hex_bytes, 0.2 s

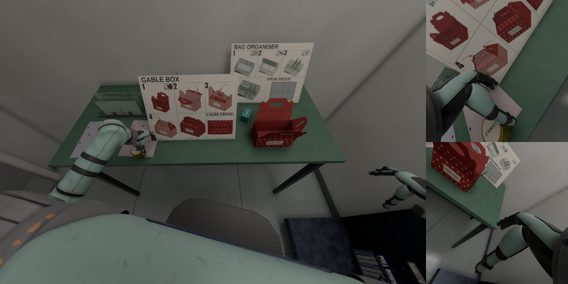R 503 447 114, 0 100 0, 23 0 97, 81, tips 13 -10 103, 18 89 104, 3 90 105. L -299 553 336, -3 99 -14, -22 -14 -96, 74, tips 13 4 104, 18 -83 105, 3 -83 105. Base. Camera 610, -1 84 54, 100 1 0

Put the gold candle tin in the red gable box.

8008008008008008000008008008008008008008008008006938C5718800800800162800800800800800800800800800800800800
